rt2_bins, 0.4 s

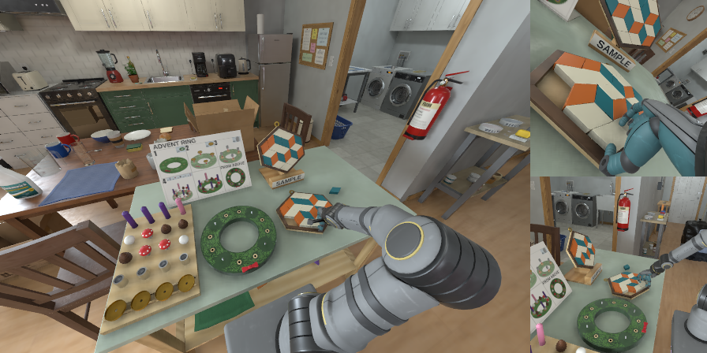R 355 -256 827, 3 3 -100, 85 -52 1, 21, tips 14 15 91, 14 62 92, 6 37 54. Base. Camera 18 126 1449, 72 -29 -63, -38 -93 0

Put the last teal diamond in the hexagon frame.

0 130 125 136 128 128 128 168 127 126 128 127 132 128 128 128 132 128 128 128
